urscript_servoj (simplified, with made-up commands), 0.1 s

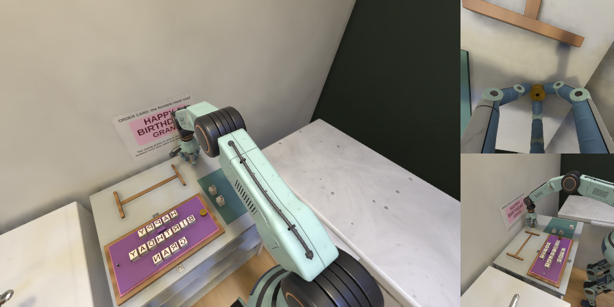R joints 2 62 55 0 57 11, 654 -30 836, 1 -1 -100, 97 -22 1, 26, tips 0 -21 146, 19 11 146, -17 10 146. Torso joints 292. Base. Camera 37 165 1544, 56 -39 -73, -57 -82 0
servoj([0.0423, 1.0741, 0.9520, -0.0023, 0.9906, 0.1852])
rq_move(208)
set_thumb([0.000, -0.021, 0.146])
set_index([0.019, 0.011, 0.146])
set_middle([-0.017, 0.010, 0.146])
set_torso([0.292])
set_base([0.000, 0.000, 0.0000])

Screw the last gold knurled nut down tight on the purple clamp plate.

rq_move(240)
set_thumb([0.000, -0.017, 0.146])
set_index([0.015, 0.009, 0.146])
set_middle([-0.014, 0.008, 0.147])
